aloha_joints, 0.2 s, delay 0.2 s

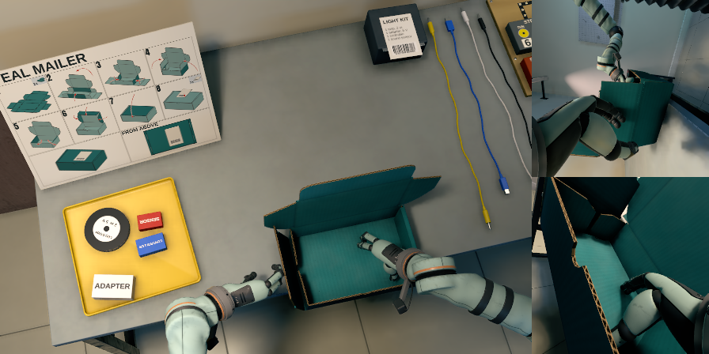R joints 31 31 -45 102 43 -74 51, 466 -84 813, 2 1 -100, 89 45 2, 81, tips 13 -8 103, 18 89 104, 3 90 105. L joints 15 25 -3 100 106 -79 -74, 475 162 900, 56 -38 -73, 14 92 -38, 35, tips 13 -15 104, 18 -63 105, 4 -63 105. Torso joints 286. Base. Camera 219 216 2143, 34 -8 -94, -23 -97 0
[0.261, 0.440, -0.045, 1.745, 1.852, -1.375, -1.292, 0.44, 0.013, -0.015, 0.104, 0.018, -0.063, 0.105, 0.004, -0.063, 0.105, 0.546, 0.542, -0.777, 1.782, 0.755, -1.291, 0.886, 1.00, 0.013, -0.008, 0.103, 0.018, 0.089, 0.104, 0.003, 0.090, 0.105, 0.286, 0.000, 0.000, 0.000]

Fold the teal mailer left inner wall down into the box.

[0.401, 0.426, -0.111, 1.627, 1.879, -1.379, -1.172, 0.45, 0.013, -0.015, 0.104, 0.018, -0.064, 0.105, 0.004, -0.064, 0.105, 0.552, 0.535, -0.786, 1.750, 0.770, -1.282, 0.872, 0.87, 0.013, -0.005, 0.103, 0.018, 0.089, 0.104, 0.004, 0.088, 0.107, 0.285, 0.000, 0.000, 0.000]
